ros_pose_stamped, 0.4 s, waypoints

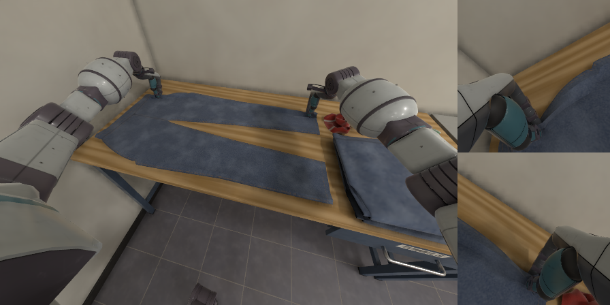R 1033 -64 830, 0 1 -100, 98 18 0, 0, tips 21 46 153, 25 65 155, 6 60 154. L 841 796 827, -1 0 -100, -94 -34 1, 0, tips 21 -44 153, 28 -61 154, 7 -59 154. Base. Head 25 50. Camera 227 33 1317, 58 27 -77, 42 -91 0
right_pose: {position: {x: 1.0332, y: -0.0637, z: 0.8299}, orientation: {x: -0.642, y: -0.767, z: -0.002, w: 0.002}}
right_gripper: {position: 0.0000}
right_thumb: {thumb_x: 0.0208, thumb_y: 0.0461, thumb_z: 0.1531}
right_index: {index_x: 0.0253, index_y: 0.0650, index_z: 0.1546}
right_middle: {middle_x: 0.0058, middle_y: 0.0602, middle_z: 0.1543}
left_pose: {position: {x: 0.8411, y: 0.7963, z: 0.8268}, orientation: {x: 0.819, y: -0.574, z: -0.003, w: 0.002}}
left_gripper: {position: 0.0000}
left_thumb: {thumb_x: 0.0208, thumb_y: -0.0436, thumb_z: 0.1528}
left_index: {index_x: 0.0276, index_y: -0.0613, index_z: 0.1541}
left_middle: {middle_x: 0.0066, middle_y: -0.0593, middle_z: 0.1542}
base: {forward: 0.0000, left: 0.0000, turn_left: 0.000}
head: {pan: 0.438, tilt: 0.873}

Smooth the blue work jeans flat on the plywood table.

right_pose: {position: {x: 1.0060, y: -0.0705, z: 0.8748}, orientation: {x: -0.641, y: -0.767, z: 0.000, w: -0.001}}
right_thumb: {thumb_x: 0.0246, thumb_y: 0.0759, thumb_z: 0.1407}
right_index: {index_x: 0.0290, index_y: 0.0441, index_z: 0.1453}
right_middle: {middle_x: 0.0066, middle_y: 0.0506, middle_z: 0.1486}
left_pose: {position: {x: 0.8157, y: 0.7930, z: 0.8638}, orientation: {x: 0.811, y: -0.585, z: -0.002, w: 0.001}}
left_thumb: {thumb_x: 0.0251, thumb_y: -0.0724, thumb_z: 0.1417}
left_index: {index_x: 0.0288, index_y: -0.0427, index_z: 0.1456}
left_middle: {middle_x: 0.0069, middle_y: -0.0508, middle_z: 0.1495}
base: {forward: -0.0001, left: -0.0002, turn_left: 0.000}
